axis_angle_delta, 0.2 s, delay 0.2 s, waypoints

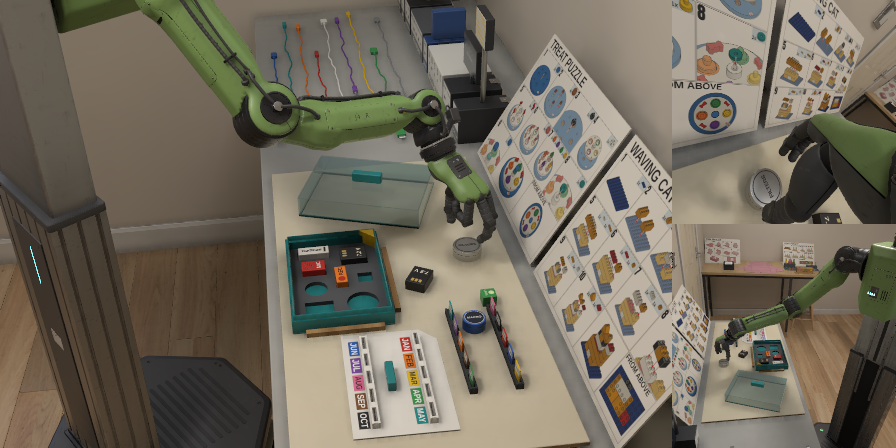R 424 -558 893, 0 0 -100, 2 -100 0, 62, tips 15 8 125, 24 85 126, 6 85 126, -10 40 66. Base. Camera -569 -1453 1789, 51 66 -55, 77 -64 -5

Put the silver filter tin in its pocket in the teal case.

position: 0.1 0.0 -2.5; gripper: 6.3; thumb: 0.0 0.0 0.0; index: 0.0 0.0 0.0; middle: 0.0 0.0 0.0; ring: 0.0 0.0 0.0
base: 0.0 0.0 0.0
